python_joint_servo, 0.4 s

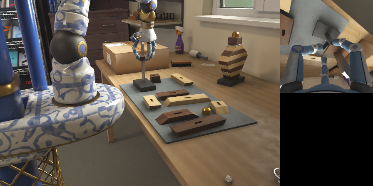R joints -47 22 -18 109 27 46 -75, 419 288 177, 0 24 -97, 5 97 24, 39, tips 0 -20 141, 30 9 145, -31 9 145. Torso joints 492. Base. Camera 28 -791 431, 29 89 -36, 94 -33 -4
arm.servo_j([-0.817, 0.386, -0.308, 1.906, 0.466, 0.794, -1.305])
arm.gripper.move(0.039)
arm.move_thumb(0.000, -0.020, 0.141)
arm.move_index(0.030, 0.009, 0.145)
arm.move_middle(-0.031, 0.009, 0.145)
torso.move(0.492)
base.move(0.000, 0.000, 0.000)

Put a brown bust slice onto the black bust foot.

arm.servo_j([-0.759, 0.489, -0.239, 1.958, 0.551, 0.647, -1.404])
arm.gripper.move(0.024)
arm.move_index(0.010, 0.006, 0.138)
arm.move_middle(-0.011, 0.006, 0.139)
